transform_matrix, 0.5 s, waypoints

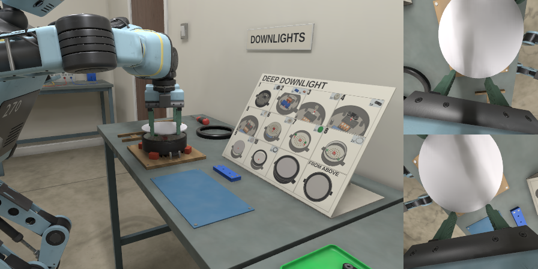R 537 -75 103, 0 -1 -100, 100 0 0, 67. L 537 75 103, 1 2 -100, -100 0 -1, 66. Base. Camera 512 -929 335, 15 95 -28, 99 -16 1
right matrix: -0.003 1.000 0.001 0.537 1.000 0.004 -0.014 -0.075 -0.014 0.001 -1.000 0.103; gripper: 0.067
left matrix: -0.004 -1.000 0.006 0.537 -1.000 0.004 0.023 0.075 -0.023 -0.006 -1.000 0.103; gripper: 0.066
base: 0.000 0.000 0.000

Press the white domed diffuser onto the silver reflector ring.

right matrix: -0.006 1.000 0.003 0.536 1.000 0.006 0.004 -0.069 0.004 0.003 -1.000 0.100; gripper: 0.066
left matrix: -0.008 -1.000 0.006 0.535 -1.000 0.008 0.005 0.070 -0.005 -0.006 -1.000 0.100
